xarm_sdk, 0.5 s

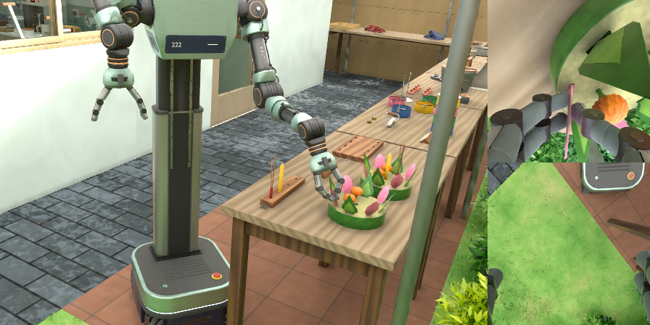R 401 -326 323, 0 0 -100, 0 100 0, 126, tips 0 -75 146, 12 74 147, -12 74 147. L 646 321 80, 50 18 -84, 13 95 28, 0, tips 0 9 145, 12 -7 147, -12 -7 147. Base. Camera 1862 -558 763, -85 38 -37, 39 92 6
right.set_servo_cartesian([401.3, -326.3, 322.7, 179.8, -0.1, -180.0])
right.set_gripper_position(850)
right.move_thumb(0.0, -74.9, 145.6)
right.move_index(11.5, 73.7, 146.7)
right.move_middle(-11.5, 73.7, 146.7)
left.set_servo_cartesian([646.4, 321.3, 80.4, 161.4, 27.0, 163.4])
left.set_gripper_position(0)
left.move_thumb(0.0, 9.3, 145.5)
left.move_index(11.5, -6.5, 146.7)
left.move_middle(-11.5, -6.9, 146.9)
base.move(0.0, 0.0, 0.0)

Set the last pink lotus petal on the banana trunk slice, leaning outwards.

right.set_servo_cartesian([401.3, -326.2, 322.7, 179.9, 0.0, -180.0])
left.set_servo_cartesian([643.0, 319.4, 86.8, 161.4, 27.0, 163.4])
left.set_gripper_position(55)
left.move_thumb(0.0, 14.2, 146.0)
left.move_index(11.5, -12.1, 147.1)
left.move_middle(-11.5, -12.4, 147.3)
